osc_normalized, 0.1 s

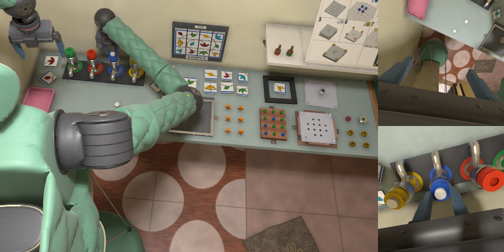R 789 -195 939, -1 0 -100, 17 99 0, 35. L 444 -37 1347, 0 0 -100, 0 -100 0, 110. Camera -303 -366 2200, 47 -10 -88, -11 -99 6

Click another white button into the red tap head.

[-0.006, -0.001, 0.019, 0.000, 0.000, 0.000, 0.37, 0.000, 0.000, 0.000, 0.000, 0.000, 0.000, -1.00]
